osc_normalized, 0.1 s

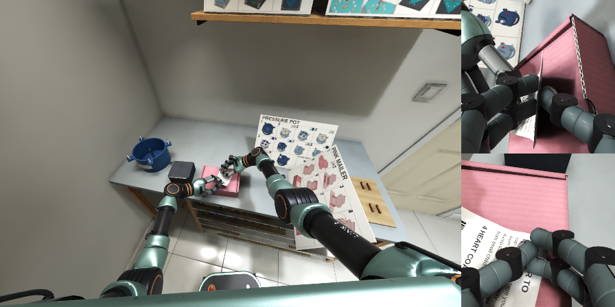R 630 12 884, 15 76 -63, 99 -8 14, 0, tips 0 -10 145, 12 2 146, -12 -3 140. L 542 32 897, 40 -83 -38, -52 14 -85, 0, tips 0 8 145, 12 -6 146, -12 -6 146. Base. Head -3 48. Camera 128 -4 1581, 67 -3 -74, -5 -100 0

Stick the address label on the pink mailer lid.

[0.005, 0.000, 0.063, 0.000, 0.000, 0.000, 0.99, 0.000, 0.000, 0.000, 0.000, 0.000, 0.000, 0.000, 0.000, 0.000, 0.000, 0.000, 0.000, 0.000, 0.000, 0.000, 1.00, 0.000, 0.000, 0.000, 0.000, 0.000, 0.000, 0.000, 0.000, 0.000, 0.000, 0.000, 0.000, 0.000, 0.000]
